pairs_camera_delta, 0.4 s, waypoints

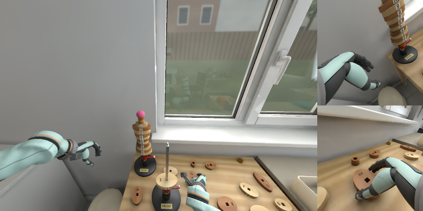R 188 397 574, -23 46 86, 93 -17 34, 66, tips 13 1 106, 17 78 106, 4 82 105. L -276 230 459, 21 89 41, -4 43 -90, 34, tips 13 -16 104, 18 -63 105, 4 -63 105. Base. Head 3 18. Camera 629, -1 -90 -43

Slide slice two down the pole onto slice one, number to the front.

R: position x=+0 y=+3 z=+1 grip=-7 thumb thumb_x=+0 thumb_y=+6 thumb_z=+0 index index_x=+0 index_y=-5 index_z=+0 middle middle_x=+0 middle_y=-5 middle_z=+0 | L: position x=+0 y=+0 z=+0 grip=+1 thumb thumb_x=+0 thumb_y=+0 thumb_z=+0 index index_x=+0 index_y=+1 index_z=+0 middle middle_x=+0 middle_y=+0 middle_z=+0 | base forward=+0 left=+0 turn_left=+0.0 | head pan=+0.0 tilt=-0.1
